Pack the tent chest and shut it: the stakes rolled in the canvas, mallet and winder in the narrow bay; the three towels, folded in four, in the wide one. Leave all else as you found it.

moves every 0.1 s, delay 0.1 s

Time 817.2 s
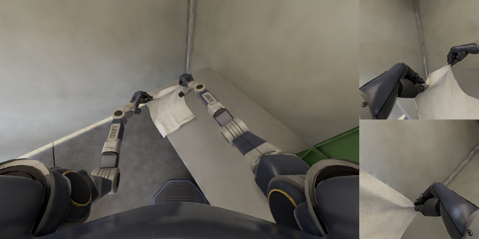C557 R501645416474581553463441572000t512543625i522548625m504552627r488547622l472548610e553605300 L450647383555565552507559419000t516458625i525450626m504451626r488453622l472451609e429628259 E500557

hold
hold
hold
hold
R501497497
hold
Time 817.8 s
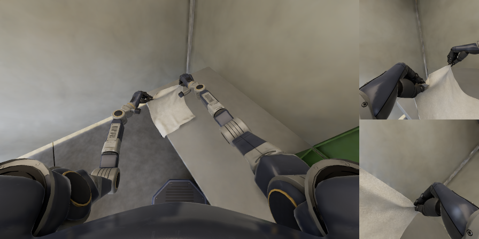C557 R501645416474581553463441572000t512543625i522548625m504552627r488547622l472548610e553605300 L450647383555565552507559419000t516458625i525450626m504451626r488453622l472451609e429628259 E500557

hold
hold
hold
R502498495 L502500495
R504499491 L504500491
R506499488 L505501488
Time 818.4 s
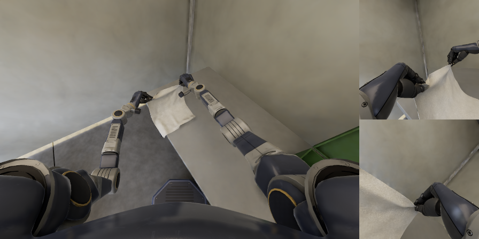C557 R501645416474581553463441572000t512543625i522548625m504552627r488547622l472548610e555605300 L450647383555565552507559419000t516458625i525450626m504451626r488453622l472451609e429629259 E500557

R506500486e526496500 L506502486
R505502485e526493501 L506502486
R504502485499500501500e514503494 L506502487
R504501486e502516485 L505503487
R505503485e499520482 L505504486
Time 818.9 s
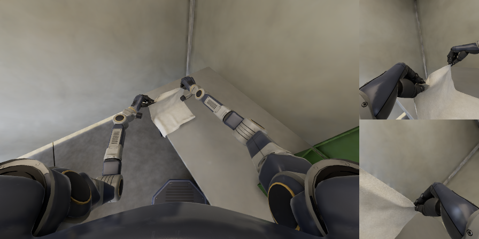C557 R503646410473581553463441572000t512543625i522548625m504552627r488547622l472548610e566605298 L453648377555565552507559419000t516458625i525450626m504451626r488453622l472451609e433631252 E500557

R506506485501500500500e502516484 L506507485
R505508485e507509489 L506509485501500500500
R506511485501500500500 L506511486
R506511486501500501500 L506511486502500501500
R506513485501500501500 L507512485
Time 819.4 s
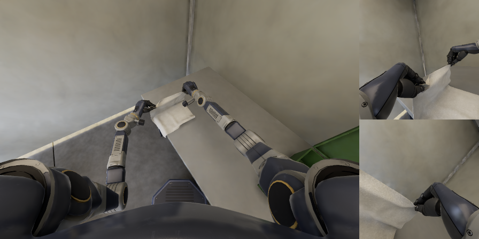C557 R507651403473580553464440571000t512543625i522548625m504552627r488547622l472548610e568613290 L456653370555565553507559420000t516458625i525450626m504451626r488453622l472451609e439632246 E500557

R506512485 L507512485501500500500
R507513484501500500500e515496497 L507513484
R507513484e516494499 L507514484501500500500
R507514484501500501500e513496497 L507513485
R507514485 L507513485501500500500
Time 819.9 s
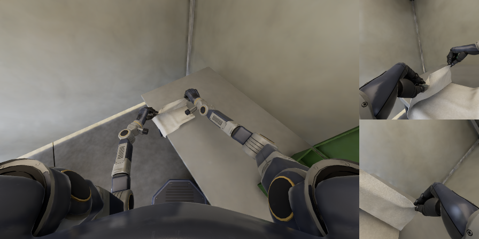C557 R511659394472579555465438570000t512543625i522548625m504551627r488547622l472548610e578612287 L460661361554564555507562421000t516458625i525450626m504451626r488453622l472451609e446633238 E500557

R506513486501500500500 L507513486
R506512487501500500500 L506513487501500500500
R506512487 L506512488
R507512488501500500500 L506511488501501500500
R506512488501500501500 L506511488501501500500
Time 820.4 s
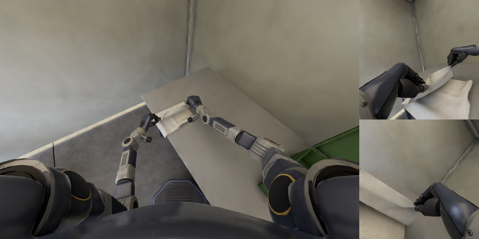C557 R514667388472578556465437569000t512543625i522548625m504551627r488547622l472548610e581613283 L464668354554563556507563422000t516458625i525450626m504451626r488453622l472451609e451632234 E500557

R507511488 L506511488501500500500
R507511488501500500500 L506510488501500500500
R506511488 L506510489501500500500
R505511489501499501500 L505510490501500500500
R505509491 L505508491501500500500
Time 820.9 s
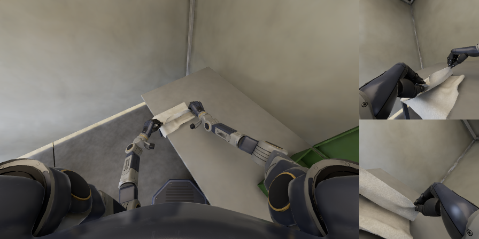C557 R518673382471576558466435568000t512543625i522548625m504551627r488547622l472548610e583614280 L467674349554562557506564424000t516458625i525450626m504451626r488453622l472451609e454632231 E500557

R504507493501500500500 L504507492501500500500
R503506494 L503506494
R502503495 L502504495
R501501497
hold
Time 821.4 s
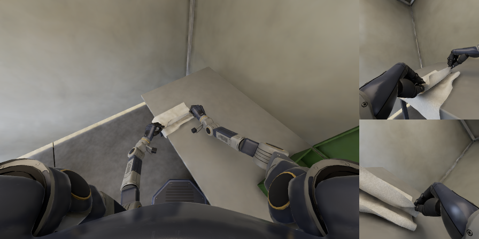C557 R519676379470575559466434567000t512543625i522548625m504551627r488547622l472548610e584615279 L469677346554561557506565424000t516458625i525450626m504451626r488453622l472451609e455631230 E500557

hold
hold
hold
hold
R499500500 L499498500
